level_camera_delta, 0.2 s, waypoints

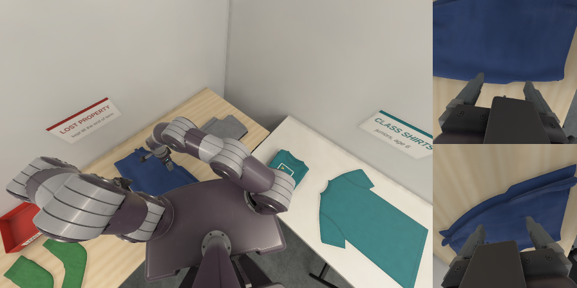R -291 786 307, -8 100 -6, 69 1 -73, 90. L -438 792 160, 18 97 16, 69 -1 -73, 89. Base. Camera 1660, 0 88 48, 100 0 0

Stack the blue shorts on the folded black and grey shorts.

R497513500500500500500 L502513502499500502500 B500500500
